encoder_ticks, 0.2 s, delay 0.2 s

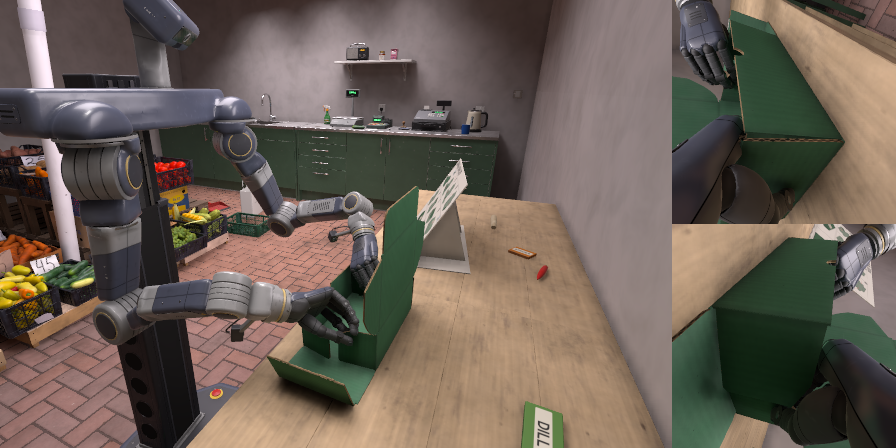R joints 66 2 -60 108 48 -59 -116, 517 -141 61, 85 -5 -53, 9 99 5, 0, tips 14 42 124, 19 54 126, 3 55 126, -12 43 119, -28 49 110. L joints 49 31 -61 92 64 -69 -94, 522 106 28, 57 -11 -81, 13 99 -4, 3, tips 10 -38 121, 21 -55 124, 4 -57 124, -12 -58 121, -29 -58 110. Torso joints 562. Base. Camera 672 -700 503, -29 89 -34, 95 31 1
2800,2069,1366,3275,2597,1374,731,0,14,42,124,19,54,126,3,55,126,-12,43,119,-28,49,110,2602,2404,1351,3090,2776,1268,979,3,10,-38,121,21,-55,124,4,-57,124,-12,-58,121,-29,-58,110,562,0,0,2048

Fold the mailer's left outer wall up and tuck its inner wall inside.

2791,2089,1362,3274,2595,1375,757,0,19,70,110,19,35,118,4,44,121,-13,47,122,-28,50,110,2598,2402,1356,3088,2771,1268,982,0,18,-63,110,20,-42,118,5,-51,122,-12,-55,120,-28,-56,109,560,0,0,2048
